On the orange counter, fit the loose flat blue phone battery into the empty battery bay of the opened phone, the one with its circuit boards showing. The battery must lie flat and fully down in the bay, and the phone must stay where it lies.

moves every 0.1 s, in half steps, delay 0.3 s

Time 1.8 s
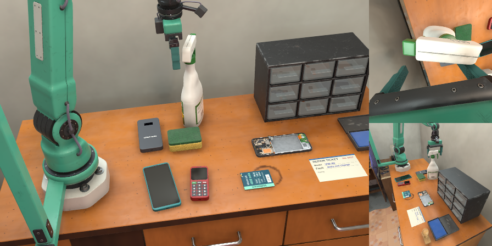C538 R489652516500600500511500401110

hold
R497498482
R494494456500500500496
R493490422
R493488395500500500494
R498490377
R504494368
R516500368
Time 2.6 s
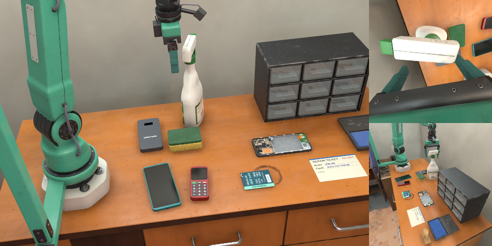C538 R488651508500600500511500401104

R528506369498498501495
R542514374
R553522380
R567530390
R579538399500500500496
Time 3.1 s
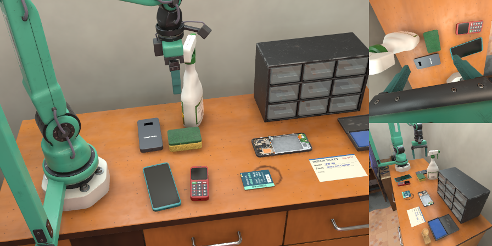C538 R491651480500600500512500401099

R588546410
R595552420
R599558429
R602564437500500500495
R603572446
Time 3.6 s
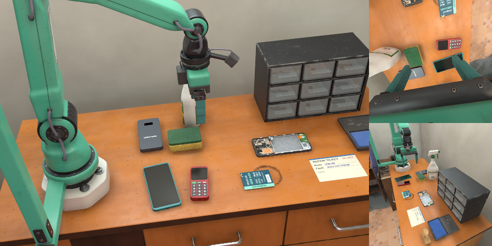C538 R507658457500600500512500401095

R605578454
R600586462
R594594471501498497496
R577594478
R560586488
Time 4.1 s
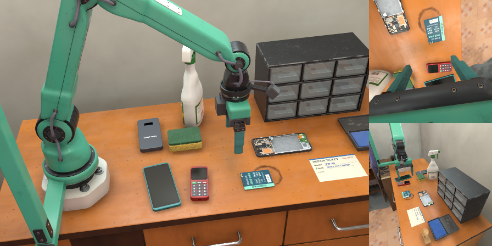C538 R528673445499600500512500401090

R537570494
R520550498
R509530499
hold
hold
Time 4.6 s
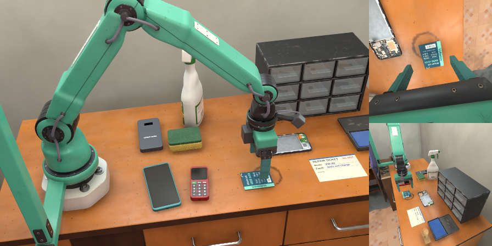C538 R542691441500600500513500401086

hold
R498504501
R493514497
R487526495500502500500
R488530494
R493528497500504500492
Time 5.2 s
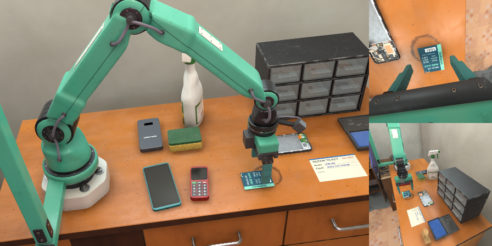C538 R543693441500600500513500401086

R497524499
R500522500
R500518500
R500516500
R500512500
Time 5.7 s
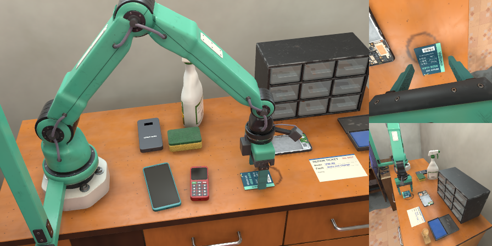C538 R541699440500600500511500401078

R500508500
hold
hold
R500500500500500500479
hold
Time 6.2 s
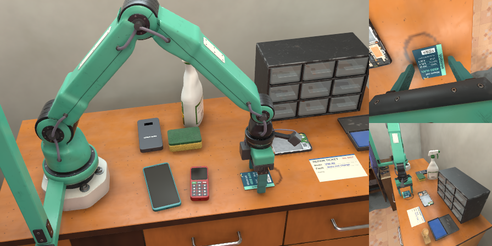C538 R541702440500600500511500401078

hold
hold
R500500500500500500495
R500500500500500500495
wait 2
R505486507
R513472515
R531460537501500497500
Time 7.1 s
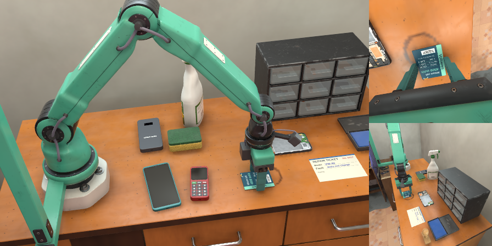C538 R541702440500600500511500401060

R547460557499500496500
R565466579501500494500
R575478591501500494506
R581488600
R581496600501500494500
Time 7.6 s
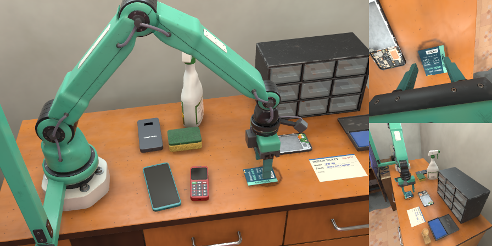C538 R546696447502600500511500401060

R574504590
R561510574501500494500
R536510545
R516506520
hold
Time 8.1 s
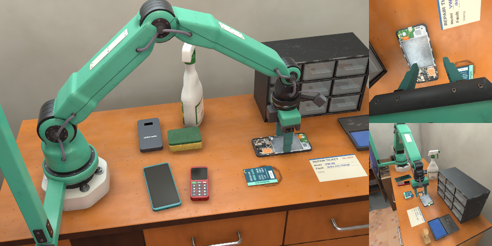C538 R563694467504600501511500401056

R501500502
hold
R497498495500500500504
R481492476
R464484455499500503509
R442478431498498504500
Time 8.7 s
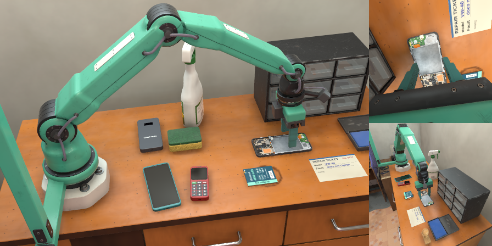C538 R566695471506600501511501401056

R428478414499498506507
R420486405499498506500
R420498405499498506506
R430510417499498506500
R445520434499498506503
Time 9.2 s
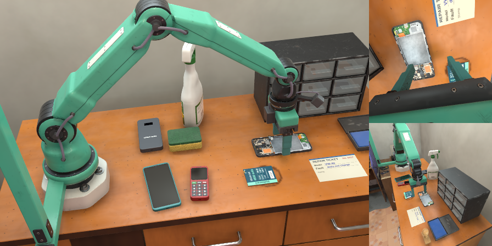C538 R558692461504600501512500401075

R464524459
R480524478
R492516491499500503500
hold
hold
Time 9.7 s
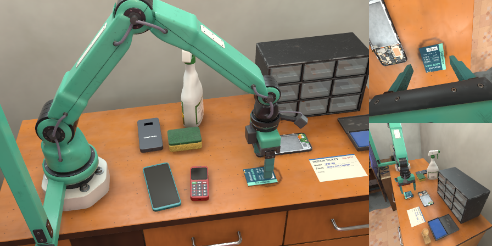C538 R544694445501600500513500401084

hold
R503514501500502500493
R503528501500504500500
R503536501
R501530502
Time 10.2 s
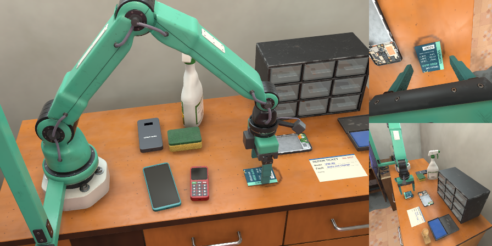C538 R543696443500600500513500401084

R500520500
R500510500
hold
R500502500
R500502500500500500479
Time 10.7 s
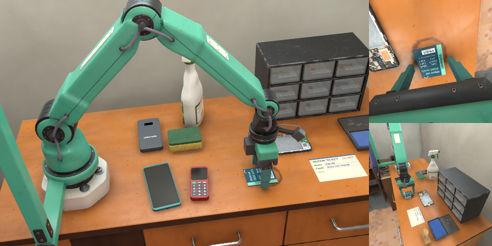C538 R543702444500600500511500401077

hold
R500500500
hold
hold
R500500500500500500495
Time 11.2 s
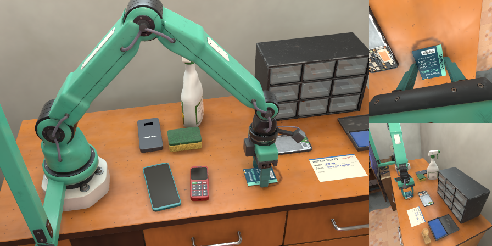C538 R543702443500600500511500401060

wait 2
R503486505
R511472512501500497500
R527460532
R545460551501500494500
R562466572501500494500
R571476585501500494500
R575486591501500494500
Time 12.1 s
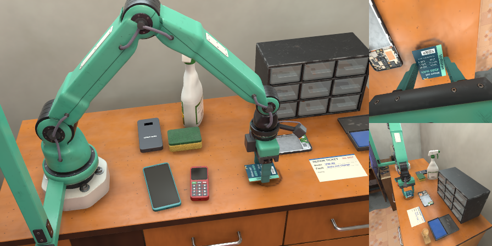C538 R545699445501600500511500401060

R575494591501500494500
R569504581501500494500
R557512568
R540516548502500496500
R526516531
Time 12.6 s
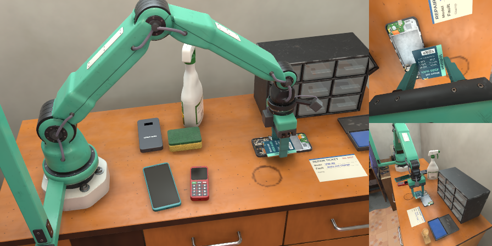C538 R560694463504600501511500401060

R513512515501500497500
hold
hold
hold
hold
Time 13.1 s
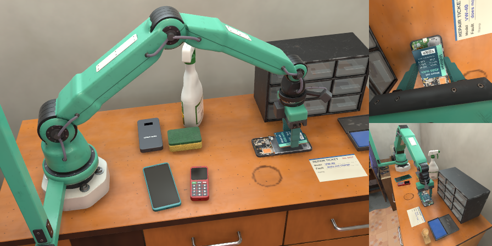C538 R568697473506600501511501401060

R499506498
R497512499
R496516501
R494514499
R492512498
R492508498
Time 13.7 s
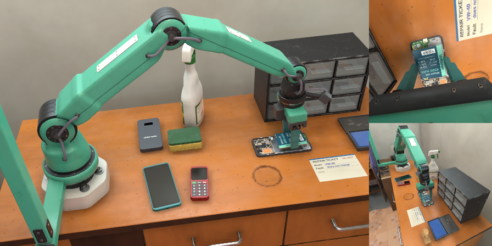C538 R568698473507600501511501401060

R490504500
R492504498499500503500
R493502500
R497502499499500503500
R500502500499500506500
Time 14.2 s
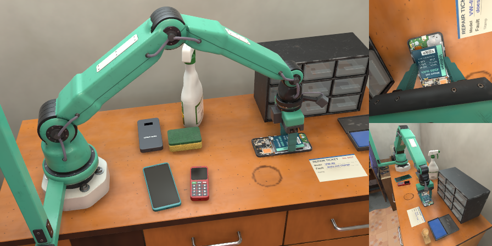C538 R566700473507600501511501401060

R500502500498500511500
R500502500498500511500
hold
hold
hold
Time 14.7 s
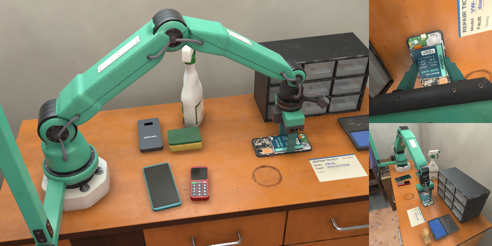C538 R566701473502600500511500401060

R500500500500500500510
R500500500500500500504
hold
hold
hold
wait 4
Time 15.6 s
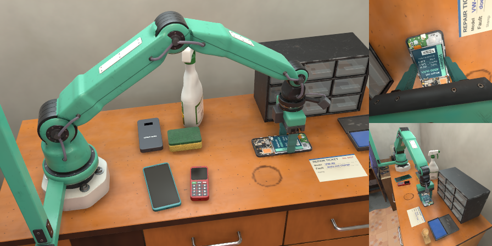C538 R566701473500600500511500401064

R499496498
R499492498500500500474
hold
R500496500
hold
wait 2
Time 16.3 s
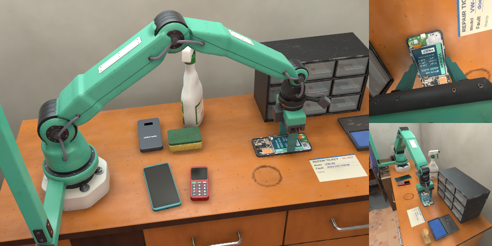C538 R566700473500600500511500401056

hold
R500502500
R500506500
R500510500
R500510500
R500508500
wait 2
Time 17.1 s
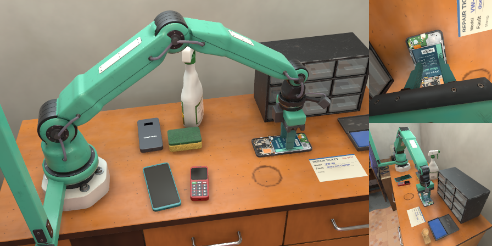C538 R566701473500600500511500401038

R498490501
R497472499500500500528
R494446499
R492428498500500500540
R486420497500500500523
R482422495500500500516
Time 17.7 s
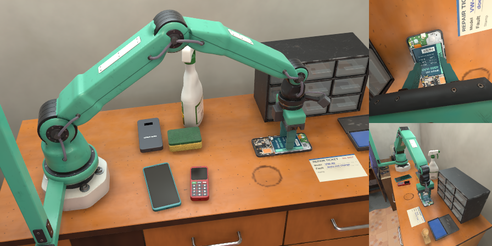C538 R566699473500600500511500401055

R479436495
R479452495
R486472497
hold
hold
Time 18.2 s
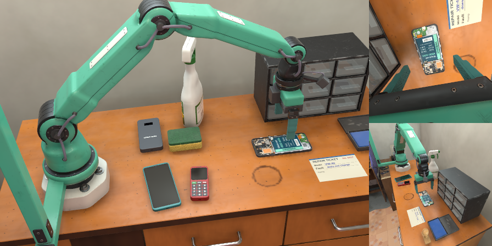C538 R562683472500600500511500401100

R500500500
hold
hold
hold
hold
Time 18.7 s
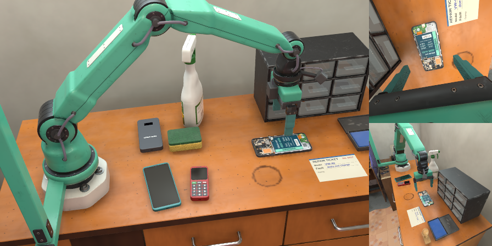C538 R561680472500600500511500401100

hold
hold
hold
hold
hold
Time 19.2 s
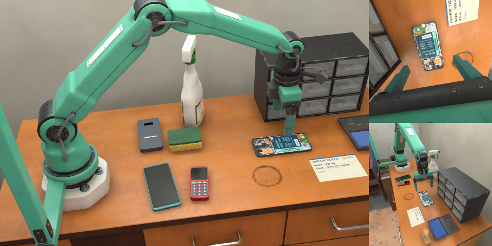C538 R561680472500600500511500401100

done
